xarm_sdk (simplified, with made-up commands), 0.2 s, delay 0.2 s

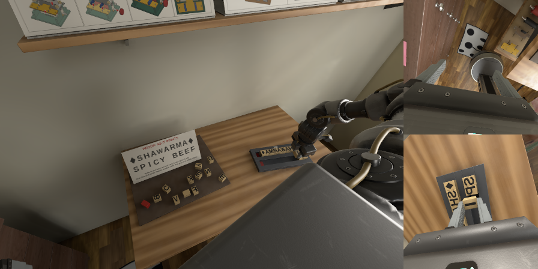R 263 -721 66, 4 -26 -96, -90 42 -14, 29. L 399 345 204, 0 0 -100, 0 -100 0, 110. Base. Head -35 47. Camera 116 -46 744, 56 -39 -73, -57 -82 0
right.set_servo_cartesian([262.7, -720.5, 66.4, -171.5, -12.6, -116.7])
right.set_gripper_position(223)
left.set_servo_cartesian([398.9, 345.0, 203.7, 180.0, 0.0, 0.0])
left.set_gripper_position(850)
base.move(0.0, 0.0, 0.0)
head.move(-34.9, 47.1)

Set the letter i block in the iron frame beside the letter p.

right.set_servo_cartesian([263.1, -719.1, 54.9, -172.0, -12.6, -117.0])
right.set_gripper_position(162)
left.set_servo_cartesian([398.8, 345.4, 203.6, 180.0, 0.0, 0.0])
